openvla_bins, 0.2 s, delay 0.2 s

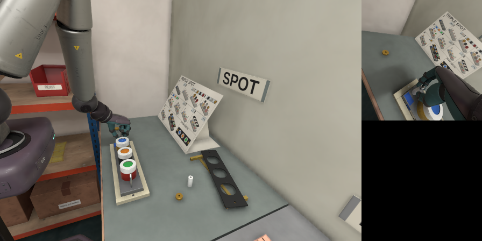R -269 71 747, -4 87 49, 62 -36 70, 9, tips 15 35 124, 24 59 125, 6 59 125, -10 43 56, -22 42 51. Base. Camera 472, 7 -90 -43

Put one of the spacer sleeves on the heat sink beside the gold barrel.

136 114 118 127 134 132 65 128 125 128 128 130 128 128 131 128 128 127 131 128 127 131 128 128 128
